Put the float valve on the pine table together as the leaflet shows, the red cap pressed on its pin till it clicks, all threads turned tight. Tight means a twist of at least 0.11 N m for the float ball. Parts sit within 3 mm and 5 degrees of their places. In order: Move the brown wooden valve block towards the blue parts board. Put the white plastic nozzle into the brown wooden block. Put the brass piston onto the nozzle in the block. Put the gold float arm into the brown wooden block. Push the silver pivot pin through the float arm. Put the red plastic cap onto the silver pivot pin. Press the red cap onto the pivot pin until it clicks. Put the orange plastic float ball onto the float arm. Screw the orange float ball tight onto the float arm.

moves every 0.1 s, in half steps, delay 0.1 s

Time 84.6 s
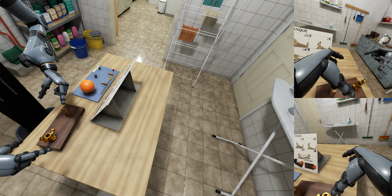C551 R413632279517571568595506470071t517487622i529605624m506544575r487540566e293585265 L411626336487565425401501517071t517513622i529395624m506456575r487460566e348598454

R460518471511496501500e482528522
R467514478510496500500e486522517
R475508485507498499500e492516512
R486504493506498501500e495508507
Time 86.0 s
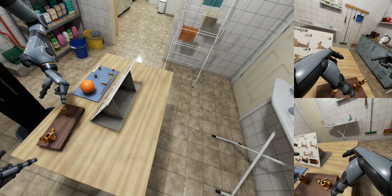C551 R404636273514564575596509474071t517487622i529605624m506544575r487540566e289591269 L411627338487565425401501517059t517504624i528400625m506456575r487460566e348597456

L506514555509498498500t500488492i499511498
L507514569513496497500t500488486i499511492
L509512580519494495500t500488488i499513487
L510512588525494495500t500489491i499512486
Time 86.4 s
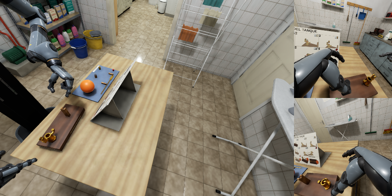C551 R404636273514564575596509474071t517487622i529605624m506544575r487540566e289591269 L413630353491573432401502514034t517487611i527417618m506456575r487460566e344590465

L510510590527494496500t500490496i499510491e493448545
L510512590530492496500i499510496e493448542
L510514590533492496500i500501499
L510518588533494496500t501492498i500505497m500500498r500500498
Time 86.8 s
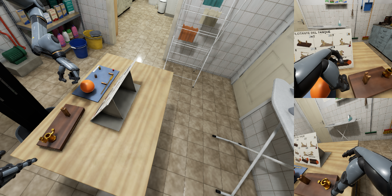C551 R404636273514564575596509474071t517487622i529605624m506544575r487540566e289591269 L416634374497586450400502509019t517477607i526428609m506456575r487460566e342578474

L511522586533494496500t500499500i500503500m500500501r500500501
L510528585532494497500m500500501r500500501
L510534585533494499500t500499499i500505499m500500499r500500499e503468516
L511544579533494499500t500502501i500501501m500500499r500500501
